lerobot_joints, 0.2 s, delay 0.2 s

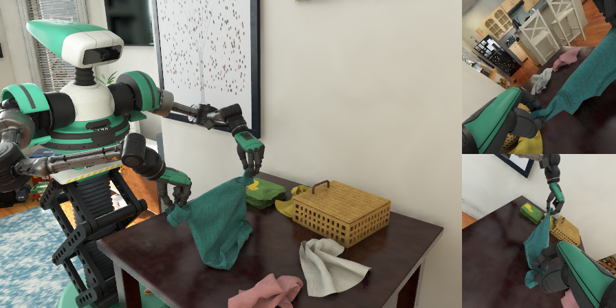R joints 82 33 -67 77 103 -74 -44, 560 -55 917, -8 4 -100, 11 99 3, 0, tips 15 42 122, 23 57 124, 6 57 124, -10 43 56, -22 42 51. L joints 41 61 -27 112 56 -62 19, 562 269 911, 14 -4 -99, -95 27 -14, 0, tips 16 -43 122, 23 -58 125, 6 -58 124, -10 -43 56, -22 -42 51. Torso joints 209. Camera 1264 -603 1352, -63 71 -32, 75 66 -3
{"right_j1.pos": 82.3, "right_j2.pos": 32.5, "right_j3.pos": -67.1, "right_j4.pos": 76.8, "right_j5.pos": 102.6, "right_j6.pos": -73.9, "right_j7.pos": -44.1, "right_grip.pos": 0, "right_thumb_x.pos": 15.3, "right_thumb_y.pos": 42.1, "right_thumb_z.pos": 122.1, "right_index_x.pos": 23.2, "right_index_y.pos": 57.2, "right_index_z.pos": 124.2, "right_middle_x.pos": 6.4, "right_middle_y.pos": 57.5, "right_middle_z.pos": 124.0, "right_ring_x.pos": -10.4, "right_ring_y.pos": 42.5, "right_ring_z.pos": 56.0, "right_little_x.pos": -21.8, "right_little_y.pos": 41.8, "right_little_z.pos": 50.7, "left_j1.pos": 40.5, "left_j2.pos": 61.4, "left_j3.pos": -26.8, "left_j4.pos": 112.0, "left_j5.pos": 55.8, "left_j6.pos": -62.3, "left_j7.pos": 18.9, "left_grip.pos": 0, "left_thumb_x.pos": 16.3, "left_thumb_y.pos": -42.8, "left_thumb_z.pos": 122.0, "left_index_x.pos": 23.2, "left_index_y.pos": -58.1, "left_index_z.pos": 125.0, "left_middle_x.pos": 6.1, "left_middle_y.pos": -57.6, "left_middle_z.pos": 124.3, "left_ring_x.pos": -10.1, "left_ring_y.pos": -43.2, "left_ring_z.pos": 55.9, "left_little_x.pos": -21.8, "left_little_y.pos": -41.5, "left_little_z.pos": 51.0, "t1.pos": 209.3}

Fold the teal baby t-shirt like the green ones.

{"right_j1.pos": 88.2, "right_j2.pos": 28.3, "right_j3.pos": -64.9, "right_j4.pos": 68.4, "right_j5.pos": 102.9, "right_j6.pos": -78.3, "right_j7.pos": -39.6, "right_grip.pos": 0, "right_thumb_x.pos": 16.9, "right_thumb_y.pos": 51.4, "right_thumb_z.pos": 118.5, "right_index_x.pos": 22.2, "right_index_y.pos": 51.6, "right_index_z.pos": 122.2, "right_middle_x.pos": 6.3, "right_middle_y.pos": 52.9, "right_middle_z.pos": 121.6, "right_ring_x.pos": -10.6, "right_ring_y.pos": 42.8, "right_ring_z.pos": 55.8, "right_little_x.pos": -21.3, "right_little_y.pos": 41.8, "right_little_z.pos": 50.6, "left_j1.pos": 50.6, "left_j2.pos": 57.3, "left_j3.pos": -26.9, "left_j4.pos": 106.6, "left_j5.pos": 60.3, "left_j6.pos": -69.1, "left_j7.pos": 13.1, "left_grip.pos": 0, "left_thumb_x.pos": 16.4, "left_thumb_y.pos": -52.7, "left_thumb_z.pos": 118.0, "left_index_x.pos": 22.3, "left_index_y.pos": -52.0, "left_index_z.pos": 122.6, "left_middle_x.pos": 6.3, "left_middle_y.pos": -52.0, "left_middle_z.pos": 122.0, "left_ring_x.pos": -10.2, "left_ring_y.pos": -43.5, "left_ring_z.pos": 55.7, "left_little_x.pos": -21.4, "left_little_y.pos": -41.5, "left_little_z.pos": 50.9, "t1.pos": 209.3}
